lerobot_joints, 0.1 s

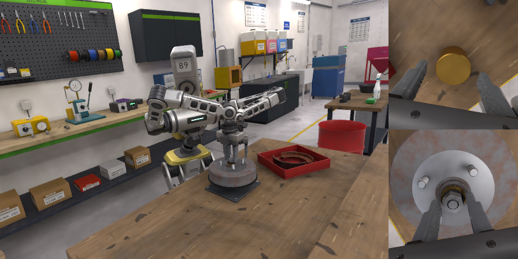R joints 128 8 -121 89 -49 71 135, 426 -4 142, 0 0 -100, 95 32 0, 36. L joints 111 47 -110 143 96 -76 51, 262 146 59, 0 -1 -100, -66 -76 0, 73. Torso joints 306. Base. Camera 1226 -518 567, -88 39 -28, 43 90 -10
{"right_j1.pos": 127.8, "right_j2.pos": 7.6, "right_j3.pos": -121.2, "right_j4.pos": 89.2, "right_j5.pos": -49.3, "right_j6.pos": 70.7, "right_j7.pos": 135.0, "right_grip.pos": 33, "left_j1.pos": 111.3, "left_j2.pos": 47.4, "left_j3.pos": -109.5, "left_j4.pos": 142.8, "left_j5.pos": 95.9, "left_j6.pos": -76.3, "left_j7.pos": 51.3, "left_grip.pos": 66, "t1.pos": 306.3, "forward.pos": 0.0, "left.pos": 0.0, "turn_left.pos": 0.0}

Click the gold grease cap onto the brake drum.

{"right_j1.pos": 127.2, "right_j2.pos": 8.0, "right_j3.pos": -120.2, "right_j4.pos": 89.3, "right_j5.pos": -50.3, "right_j6.pos": 71.3, "right_j7.pos": 130.2, "right_grip.pos": 33, "left_j1.pos": 111.3, "left_j2.pos": 47.4, "left_j3.pos": -109.5, "left_j4.pos": 142.8, "left_j5.pos": 95.9, "left_j6.pos": -76.3, "left_j7.pos": 51.3, "left_grip.pos": 66, "t1.pos": 306.2, "forward.pos": 0.1, "left.pos": 0.0, "turn_left.pos": 0.0}
